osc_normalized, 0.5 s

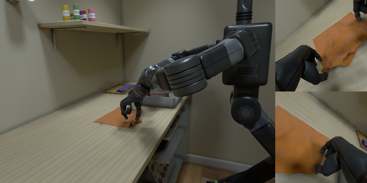R 531 31 830, -1 7 -100, 100 -8 -1, 24, tips 15 19 124, 15 73 125, 6 43 74, -10 40 66, -21 39 59. L 456 246 848, -1 -7 -100, -100 3 1, 23, tips 15 -20 124, 15 -73 125, 6 -44 74, -10 -40 66, -22 -40 58. Base. Camera 77 1053 1191, 38 -89 -24, -92 -39 -2

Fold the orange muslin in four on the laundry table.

[0.091, -0.011, 0.070, 0.000, -0.012, -0.028, 0.53, 0.000, 0.000, 0.000, 0.000, 0.000, 0.000, 0.000, 0.000, 0.000, 0.000, 0.000, 0.000, 0.000, 0.000, 0.000, 0.161, 0.011, 0.070, -0.003, 0.001, 0.049, 0.51, 0.000, 0.000, 0.000, 0.002, 0.007, 0.000, 0.000, 0.000, 0.000, 0.000, 0.000, 0.000, -0.001, 0.001, 0.009, 0.000, 0.000, 0.000]
